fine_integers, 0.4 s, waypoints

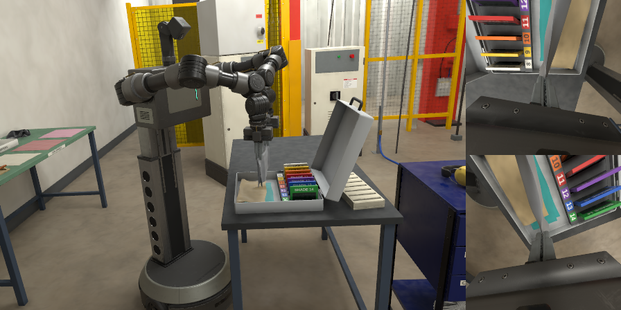R 594 -56 209, -1 0 -100, 91 41 -1, 2. L 509 126 208, -1 0 -100, -91 -42 0, 2. Base. Camera 1391 -1158 662, -62 73 -31, 77 63 -6
59430,-5596,20858,-16978,-26394,80,208,50915,12583,20825,-26471,16911,122,221,0,0,0

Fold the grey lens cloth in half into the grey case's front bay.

64198,-5218,20170,-14578,-27859,24,114,52347,11642,20108,-27870,14493,24,150,2,0,1
